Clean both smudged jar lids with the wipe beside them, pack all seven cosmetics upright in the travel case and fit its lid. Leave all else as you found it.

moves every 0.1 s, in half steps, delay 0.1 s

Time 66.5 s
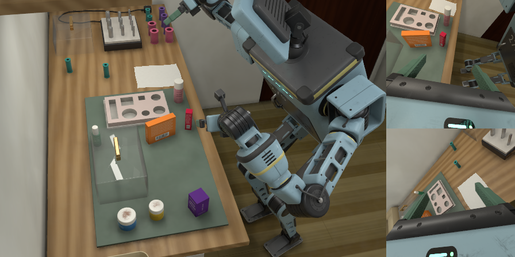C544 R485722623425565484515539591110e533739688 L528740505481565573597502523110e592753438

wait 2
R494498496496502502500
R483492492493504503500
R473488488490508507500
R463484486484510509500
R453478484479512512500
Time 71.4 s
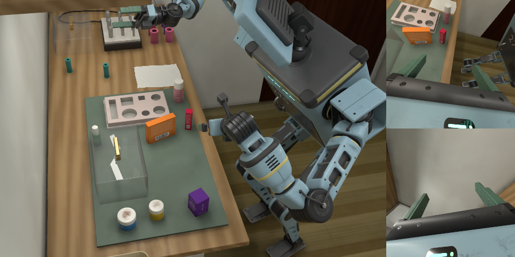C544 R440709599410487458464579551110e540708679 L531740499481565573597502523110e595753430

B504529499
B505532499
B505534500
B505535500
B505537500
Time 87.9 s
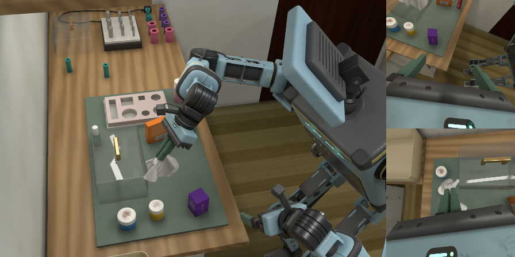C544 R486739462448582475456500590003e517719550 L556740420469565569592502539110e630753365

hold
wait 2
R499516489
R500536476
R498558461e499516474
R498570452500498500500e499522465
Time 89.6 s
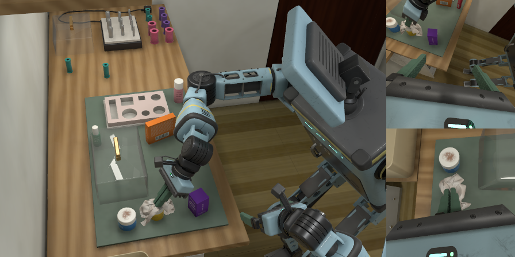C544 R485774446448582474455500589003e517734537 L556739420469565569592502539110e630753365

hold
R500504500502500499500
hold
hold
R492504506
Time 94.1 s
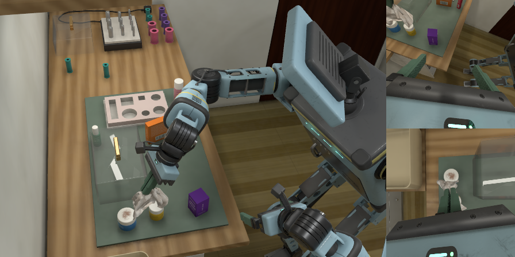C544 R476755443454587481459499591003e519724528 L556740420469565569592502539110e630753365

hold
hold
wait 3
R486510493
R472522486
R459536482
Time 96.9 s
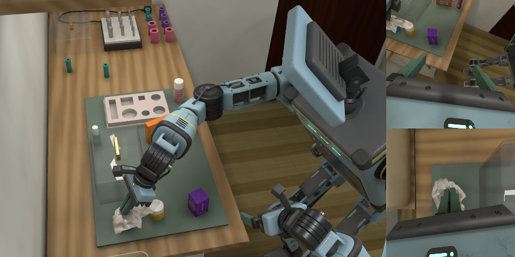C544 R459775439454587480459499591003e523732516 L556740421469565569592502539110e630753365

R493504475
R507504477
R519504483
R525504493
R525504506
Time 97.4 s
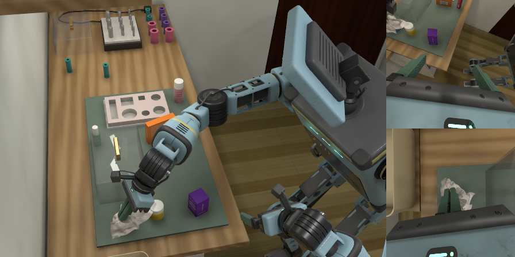C544 R461775434454587480459499591003e525732512 L556740420469565569592502539110e630753365

R517504519
R507504525
R494504525
R481504520
R475504507
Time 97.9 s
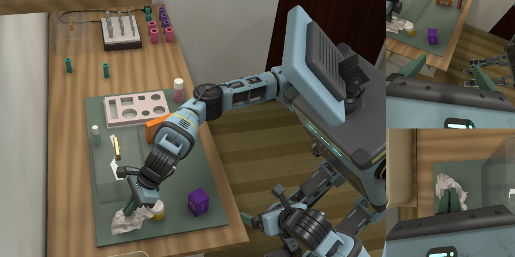C544 R462775439454587480459499591003e522733519 L556740420469565569592502539110e630753365

R475504494
R483504481500500500500
R493504475
R509504476
R520504482
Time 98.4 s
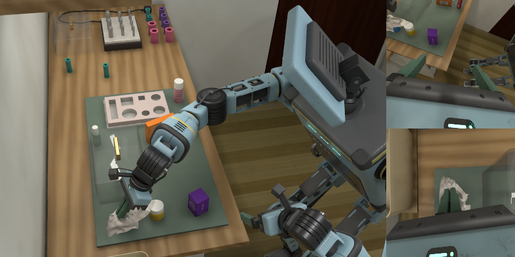C544 R459775435454587480459499591003e525732511 L556740420469565569592502539110e630753365

R523504494
R523504507
R517504519
R507504525
R494504525
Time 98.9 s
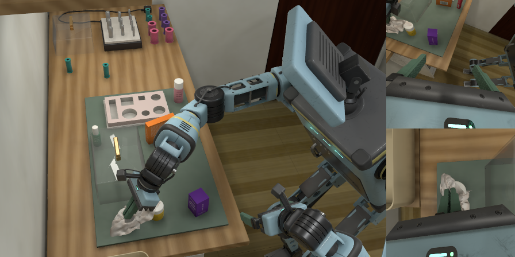C544 R463775437454586480459499591003e522733518 L556740420469565569592502539110e630753365

R482504519
R477504506
R473504495
R481504482
R491500476
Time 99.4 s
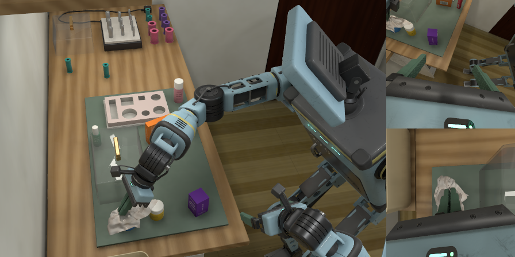C544 R458775438454587480459499591003e524732515 L556740420469565569592502539110e630753365

R499480483
R501452493
R501418502
R501400506500502500500
R501394517
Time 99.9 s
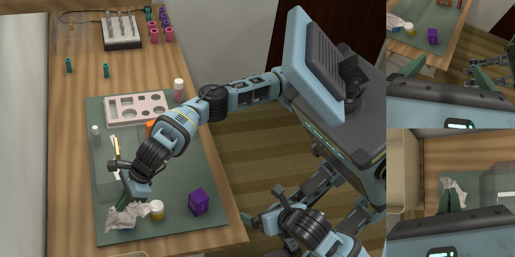C544 R458760436454587481460499592003e526724511 L556740420469565569592502539110e630753365

R503402525500504500500
R501438522
R500478509
hold
hold
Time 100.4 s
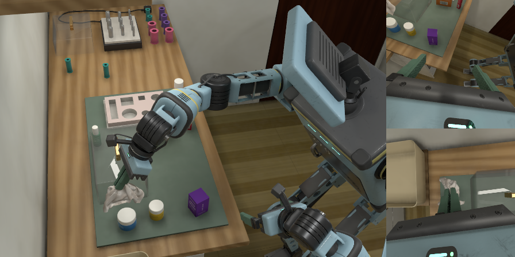C544 R458746440454587481461499592003e526717513 L556740420469565569592502539110e630753365

hold
hold
R502468532500504500500
R504440566501510502500
R505438592501514502500
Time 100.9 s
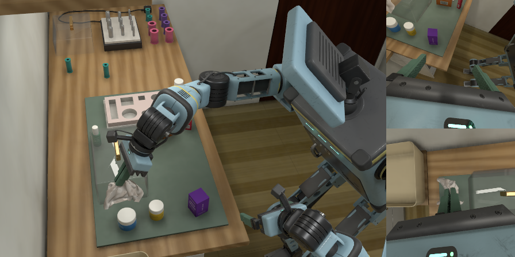C544 R459740446452586483465499594003e523715520 L556740420469565569592502539110e630753365

R506458600500514500500
R505480608500514500500
R505494612500516500500
R506506614500516500500
R506512614500516500500e495510604
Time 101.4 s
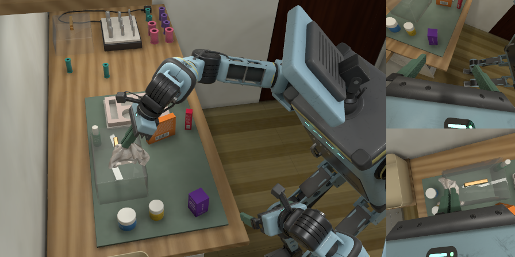C544 R461735475449586490478499597003e518715547 L556740420469565569592502539110e630753365

R505518612500518500500
R505520612500518500500
R506520609501516502500
R507518611503516501500
R507518611502516499500
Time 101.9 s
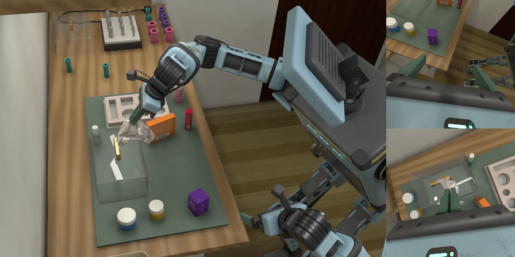C544 R463740505447585498493498600003e521719573 L556740420469565569592502539110e630753365

R506518609500516500500
R506518609500516500500
R507518611500516500500
R507520611501516502500e546512578
R504518610501516502500e547508575
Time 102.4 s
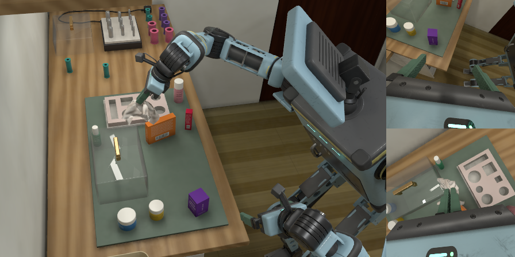C544 R465744534446584506508498600003e531724595 L556740420469565569592502539110e630753365

R506518609500516500500
R506518609500516500500
R507518611501518502500
R506518609501516502500
R506518609501516502500
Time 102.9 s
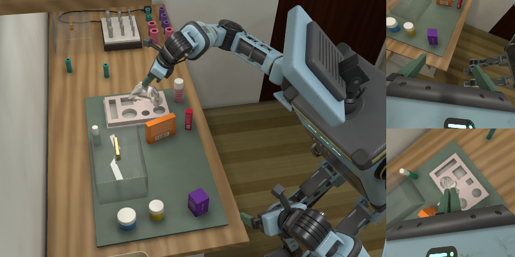C544 R468749564447584514523499597003e545727612 L556740420469565569592502539110e630753365

R507518611500516500500
R507516611501516502500
R507518611501516502500
R506518609501518502500e550508532
R506518609500518500500e547508527
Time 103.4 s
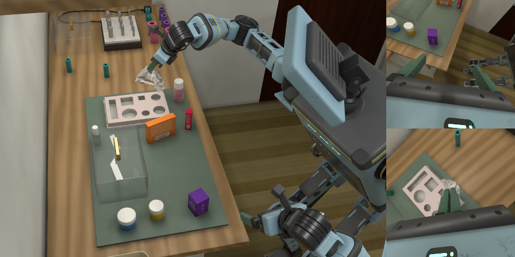C544 R470754594448583522537499593003e561729623 L556740420469565569592502539110e630753365

R506518609501516502500e544510524
R507518611501516502500
R508520609499516503500
R506526600501514502500
R506538570501510502500
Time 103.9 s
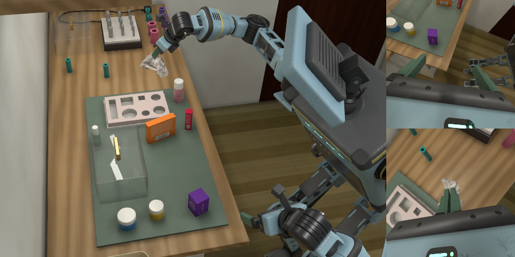C544 R472760622451582529550499586003e572730628 L556740420469565569592502539110e630753365

R503544536500506500500
R501528513
R499510503
R500500500
hold
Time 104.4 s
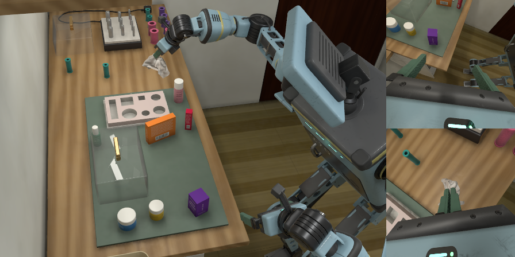C544 R473766627452582530552499585003e574730628 L556740420469565569592502539110e630753365

hold
hold
hold
hold
hold
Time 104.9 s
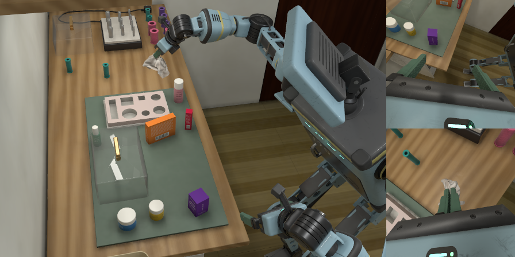C544 R473766627452582530552499585003e574730628 L556740420469565569592502539110e630753365

hold
hold
hold
R500518500
R500536500
R500550500
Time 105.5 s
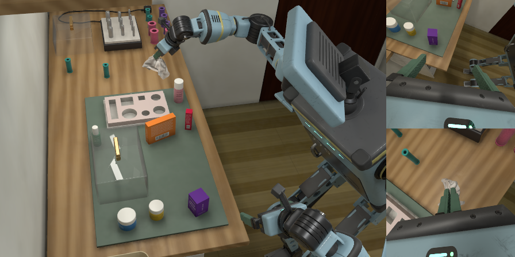C544 R473771627452582530552499585003e575730628 L556740420469565569592502539110e630753365

R500556500e505508502
R500562500
R500558500
R500552500
R500544500
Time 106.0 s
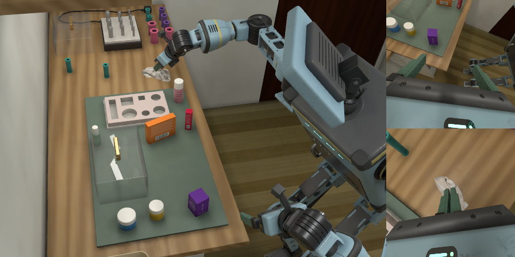C544 R473785627452582530552499585003e574731628 L556740420469565569592502539110e630753365

R500524500
hold
hold
hold
R500500500500500500540
R500500500500500500540
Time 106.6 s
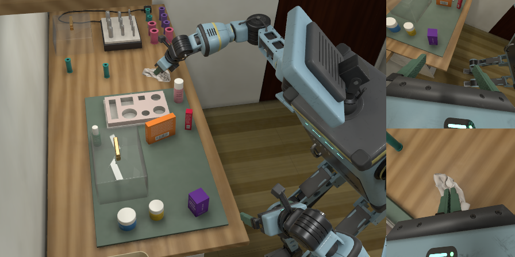C544 R473788627452582530552499585005e574730628 L556740420469565569592502539110e630753365

R500500500500500500540
R500498500500500500540
hold
hold
hold
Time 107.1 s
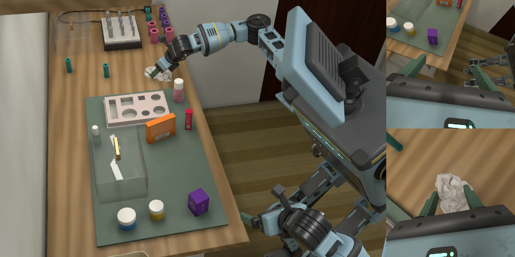C544 R473787627452582530552499585060e574730628 L556740420469565569592502539110e630753365

hold
R500496500
R500490500
R500486500
hold
hold
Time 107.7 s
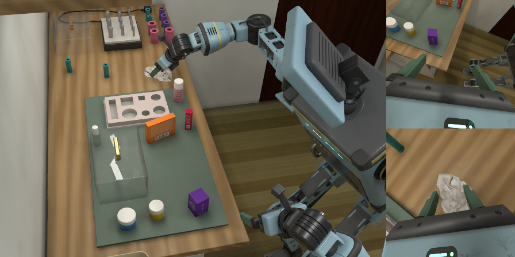C544 R473785627452582530552499585060e574730628 L556740420469565569592502539110e630753365

R500500500
hold
R500496500
R500476500
R501452497
R507426490e508504503
